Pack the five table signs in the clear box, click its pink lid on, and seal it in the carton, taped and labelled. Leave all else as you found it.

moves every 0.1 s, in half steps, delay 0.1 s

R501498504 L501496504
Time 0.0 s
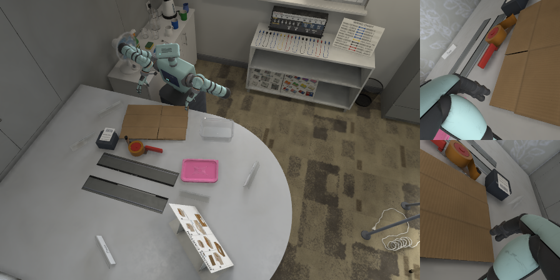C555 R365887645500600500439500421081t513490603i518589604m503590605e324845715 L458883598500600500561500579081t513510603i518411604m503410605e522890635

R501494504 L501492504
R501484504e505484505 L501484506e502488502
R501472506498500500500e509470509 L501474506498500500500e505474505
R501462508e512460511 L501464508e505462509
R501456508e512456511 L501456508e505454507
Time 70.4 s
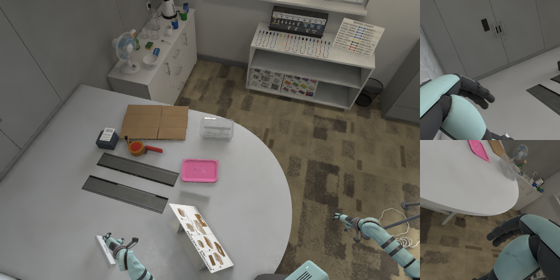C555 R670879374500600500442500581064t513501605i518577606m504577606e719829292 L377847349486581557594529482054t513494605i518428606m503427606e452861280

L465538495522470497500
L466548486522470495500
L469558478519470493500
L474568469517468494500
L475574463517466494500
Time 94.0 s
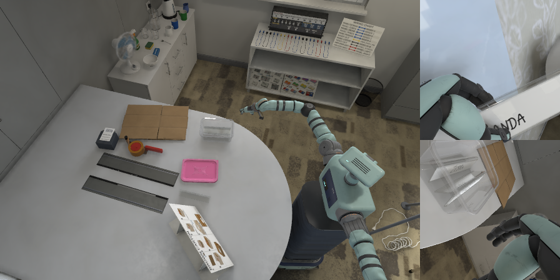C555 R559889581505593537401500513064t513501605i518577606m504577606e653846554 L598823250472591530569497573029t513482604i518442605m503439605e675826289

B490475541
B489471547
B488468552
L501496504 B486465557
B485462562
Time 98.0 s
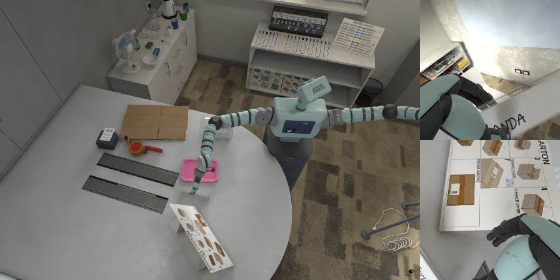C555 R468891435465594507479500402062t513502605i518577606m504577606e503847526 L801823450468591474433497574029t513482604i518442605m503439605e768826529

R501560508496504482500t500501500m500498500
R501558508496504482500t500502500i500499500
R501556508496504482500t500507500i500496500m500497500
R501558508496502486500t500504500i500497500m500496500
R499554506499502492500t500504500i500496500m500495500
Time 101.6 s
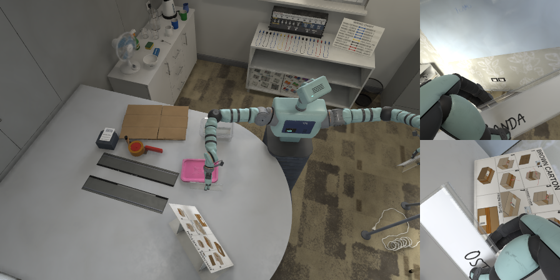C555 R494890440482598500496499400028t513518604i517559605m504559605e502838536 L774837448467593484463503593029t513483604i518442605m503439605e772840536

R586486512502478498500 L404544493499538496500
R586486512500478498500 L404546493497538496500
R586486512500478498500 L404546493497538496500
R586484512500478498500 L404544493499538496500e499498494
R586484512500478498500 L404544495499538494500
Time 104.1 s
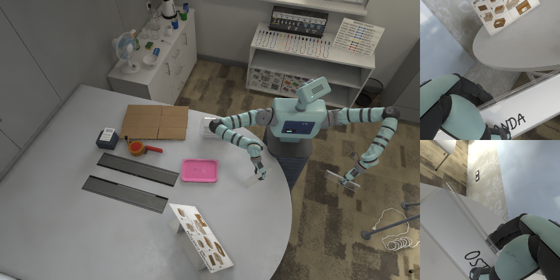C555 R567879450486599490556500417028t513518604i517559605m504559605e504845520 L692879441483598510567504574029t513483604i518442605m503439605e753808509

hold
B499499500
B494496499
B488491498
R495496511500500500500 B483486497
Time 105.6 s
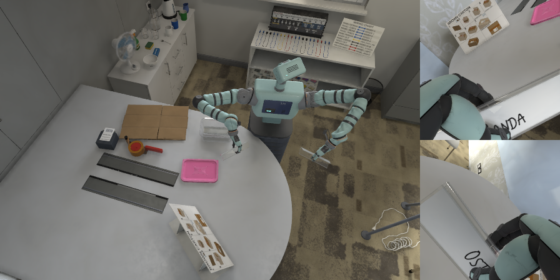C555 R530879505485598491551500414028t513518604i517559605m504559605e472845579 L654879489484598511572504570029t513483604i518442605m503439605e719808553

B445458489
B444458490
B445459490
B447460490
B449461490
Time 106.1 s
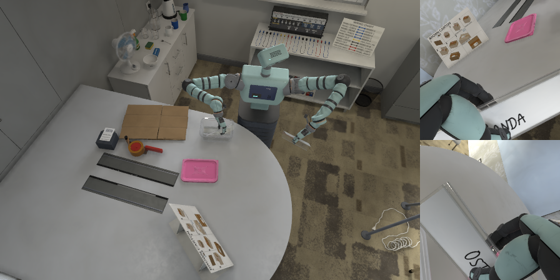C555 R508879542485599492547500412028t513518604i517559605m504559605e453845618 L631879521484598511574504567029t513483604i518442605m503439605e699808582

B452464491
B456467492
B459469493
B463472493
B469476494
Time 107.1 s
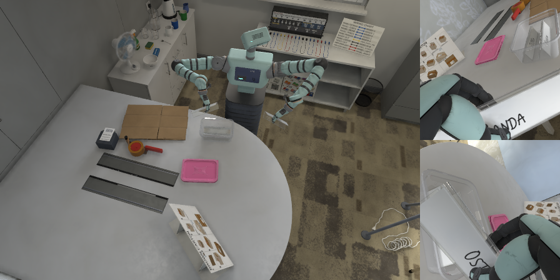C555 R485879585485598492543500410028t513518604i517559605m504559605e434845662 L607878558485598512577505563029t513483604i517442605m503439605e678808615

B501492501
B502480503
B503467505
B505457506
B505448507
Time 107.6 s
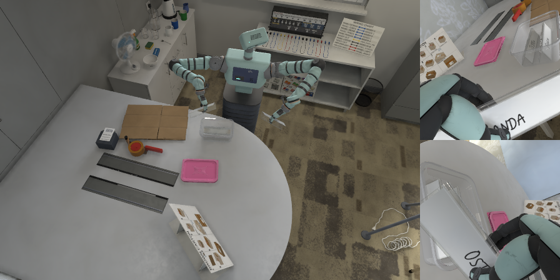C555 R475879584484598493544501410028t513518604i517559605m504559605e420845664 L597879559484598512576505564029t512483604i517442605m503439605e664807618

B505442508
B506440508
B506442508
B505447508
B504454507
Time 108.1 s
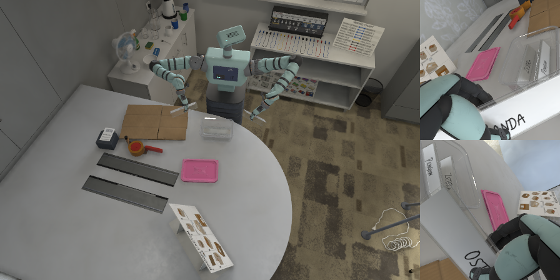C555 R442879586485599492547500412028t513518604i517559605m504559605e388845662 L565879565485598511574504567029t512483604i517442605m503439605e634808626

B503464505
B502477503
B501490501
hold
hold
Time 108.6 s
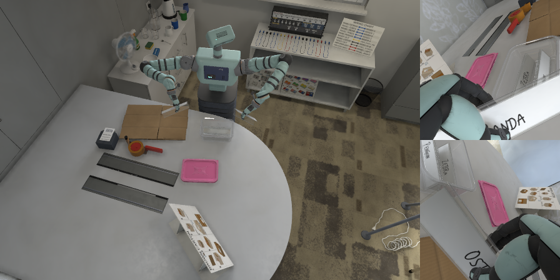C555 R432879587485599492548500412028t513518604i517559605m504559605e377845661 L555878566485598511574504567029t512483604i517442605m503439605e624808628

hold
hold
hold
hold
hold
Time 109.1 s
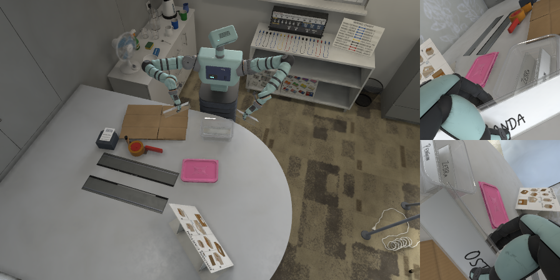C555 R433879586485599492548500412028t513518604i517559605m504559605e377845662 L557879566484598511574504567029t512483604i517442605m503439605e624808628

hold
hold
R546502484498510500500 L521500507497496505500
R586508466498518500500 L534500514495492509500e547538534
R600508460496520501500 L540502515495492509500
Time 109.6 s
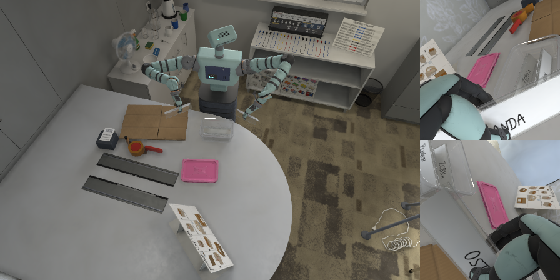C555 R442881583485599493542500409028t513518604i517559605m504559605e380850649 L560879568481598509571508570029t512483604i517442605m503439605e629812631

R600506460496522501500 L540502515495492509500
R600506462496522499500 L539500517493492511500
R598508464494522499500 L537500517493494509500
R596508465494522499500e591508401 L533500520495494509500
R596508465496520499500 L533500520495492509500
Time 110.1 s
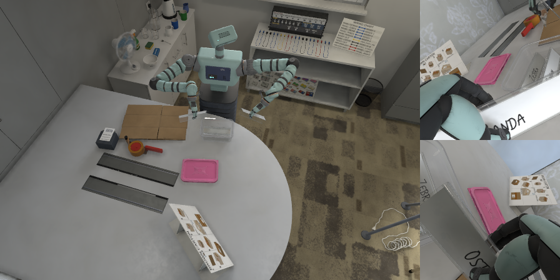C555 R470884571483598493521496402028t513518604i517559605m504559605e401853618 L570880571471596501565519574029t512483604i517442605m503439605e642832644

R596508463496520499500 L535502517495492509500
R596508461494522499500 L534500516493492509500
R594510463494522499500 L534500516493492509500
R592510465496520499500 L532500516495492509500
R588514466496520499500e607508469 L530500516495492509500
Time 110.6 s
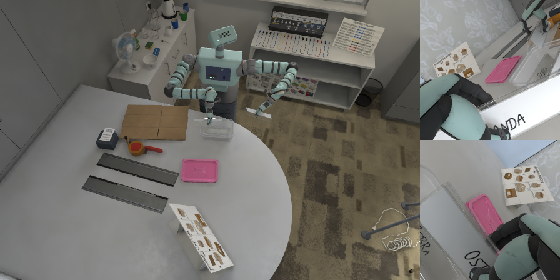C555 R496888560482598494501494400028t513518604i517559605m504559605e430850601 L581881574463593493557528577029t512483604i517442605m503439605e646851658

R577524469494518499500e598518481 L526500515495494507500e499544536
R548550483496510499500 L514500512497496505500
R517578494498504498500 L503498506
R500580500 L496494503
R494574503
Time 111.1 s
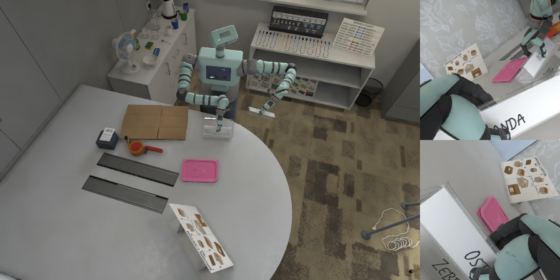C555 R509901555481598494492492401028t513518604i517559605m504559605e445857599 L585882576459591489553533578029t512483604i517442605m503439605e646857664

R496562503
R498550502
R501538504
R501528504t500509498i500492498m500498499
R498514502t500503500i500497500m500499500
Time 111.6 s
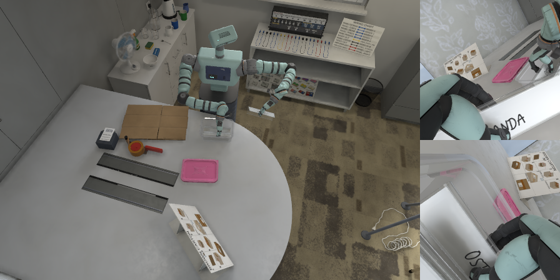C555 R508917555481598493492492401027t513518604i517559605m504558605e446867601 L585882576460591489553533578029t512483604i517442605m503439605e646857664

Rt500499500i500501500m500501500
R496498503i500501500m500501500
Rt501498500i500502500m500502500
Rt500498500i500503500m500503500
Rt500496500i500504500m500504500
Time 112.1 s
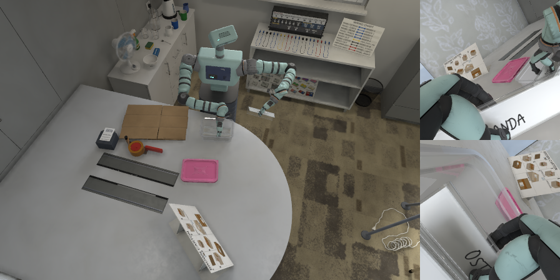C555 R508918555482598493492492401033t513516604i517561606m504561605e446868601 L585882576460591489553533578029t512483604i517442605m503439605e646857663

hold
Rt500499500i500502500m500503500
hold
R498490502
R498452502m500502500
R496414503t500498500i500502500m500503500
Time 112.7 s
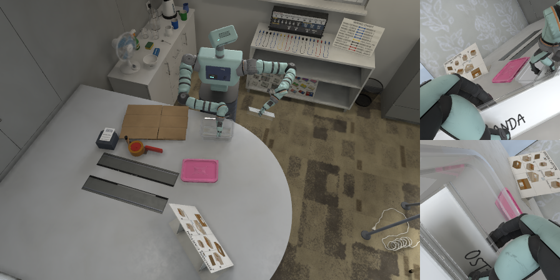C555 R508916555482598493492491401038t513514604i518565606m504565605e445866601 L585882576460591489553533578029t512483604i517442605m503439605e646857664

R487406506t500495500i500506500m500505500 L496496499498500502500
R473414508502498498500 L491496493496500503500
R451432513503496494500 L486496484493498505500
R427452516503494492500 L480498472489496508500
R408468521503494492500 L475498465487496508500
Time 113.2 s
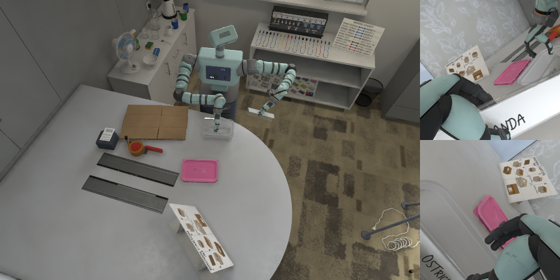C555 R501895557485599493494492400048t513509604i518570606m504570605e432856601 L583882572457589486551537577029t512483604i517442605m503439605e646859660

R398478524505494489500 L473498461485496508500
R394482524505492489500 L473498461485494510500
R396482524505492489500 L475498461485494510500
R396482524505492489500 L477498461483494510500
R396482524505492489500 L477498461484494512500
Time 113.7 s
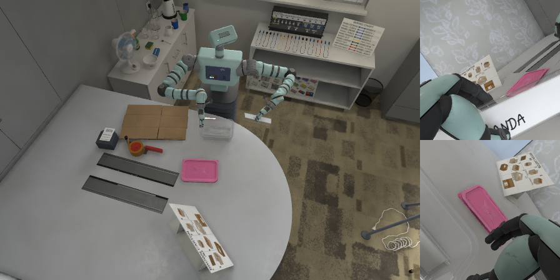C555 R476889562495600495500495400049t513509604i518570606m504570605e408857613 L576882561451583474545550574029t512483604i517442605m503439605e645862653

R396482524507492489500 L474500459485496512500e489526461
R396482524507492489500 L474500459485496510500e486526459
R394482522505494489500 L474498459483494510500
R402484521503494492500 L475498463485494510500
R441488514501496494500 L485498480491496505500
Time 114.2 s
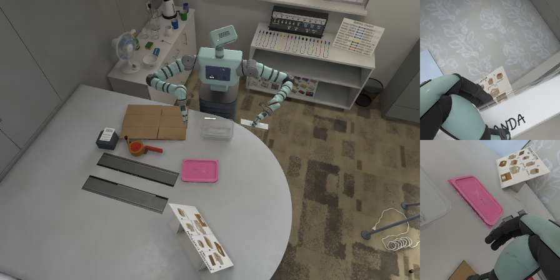C555 R445884568507600500508499400049t513509604i518570606m504570605e383853642 L568882548443571459534566567029t512483604i517442605m503439605e641872641

R483494506502498498500 L495496495
hold
R502498502 L504498501
hold
hold
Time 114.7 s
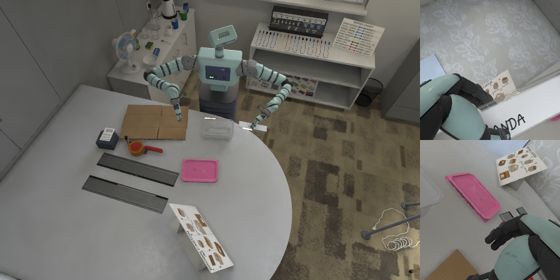C555 R441884569508600501510500400049t513509604i518570606m504570605e382853645 L567883546443569456533568566029t512483604i517442605m503439605e640872640

hold
hold
L497496505
R499498504 L497496505
hold
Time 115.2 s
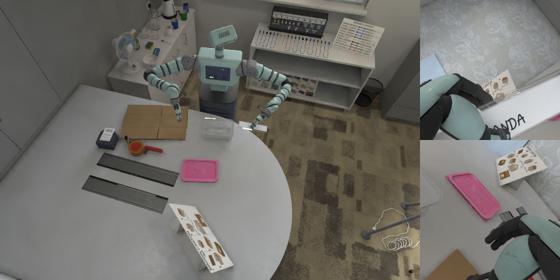C555 R440884570508600501510500400049t513509604i518570606m504570605e382853645 L567882546443569456533568566029t512483604i517442605m503439605e640872640

hold
L471500508508498501500e492514487
L443502512514494500500
L435502511516490500500
L423502512520488499500
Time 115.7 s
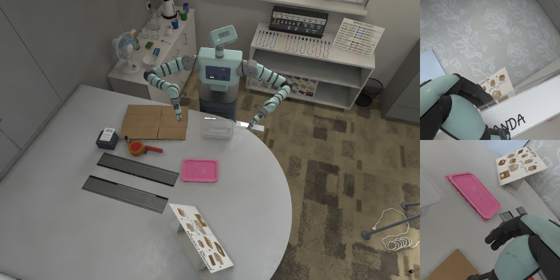C555 R440884570508600501510500400049t513509604i518570606m504570605e382853645 L561883547444572459531564570029t512483604i517442605m503439605e638877638

L407504515526488500500
L399504516528486500500
L397504518528484500500
L397504518528484500500
L397506518528486498500
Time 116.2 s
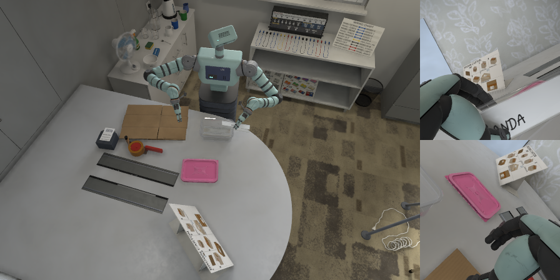C555 R440884570508600501510500400049t513509604i518570606m504570605e382853645 L533886551448581472519543588029t512483604i517442605m503439605e614896616

L397508518528486498500
L401510517528486500500
L425530514520490499500
L455556510512494498500
L483572506
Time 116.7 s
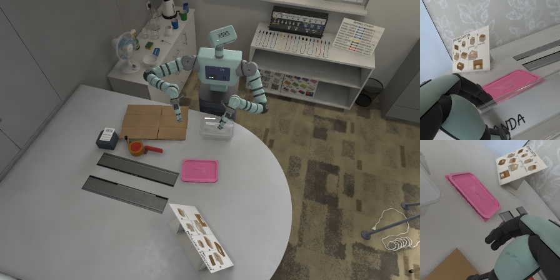C555 R440884570509600501510500400049t513509604i518570606m504570605e382852645 L507893555452586485509521597029t512483604i517442605m503439605e591901605

L499578504502500502500
L505570503
L505556503
L504542501
L502532502t500487498i501507499m500505499
